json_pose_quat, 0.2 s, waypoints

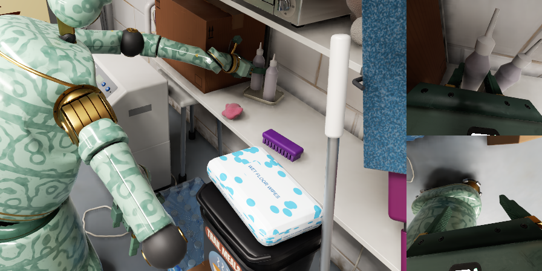R 248 -217 466, -21 0 -98, 0 -100 0, 110. L 929 71 711, 94 -6 -34, -6 -100 0, 43. Camera -8 -1022 1414, 44 69 -58, 85 -52 2
{"right": {"position": [0.248, -0.217, 0.466], "rotation": [0.001, 0.995, 0.001, -0.104], "gripper": 0.110}, "left": {"position": [0.929, 0.071, 0.711], "rotation": [0.018, 0.818, -0.025, 0.575], "gripper": 0.043}}

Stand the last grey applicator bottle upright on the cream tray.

{"left": {"position": [0.930, 0.071, 0.706], "gripper": 0.040}}
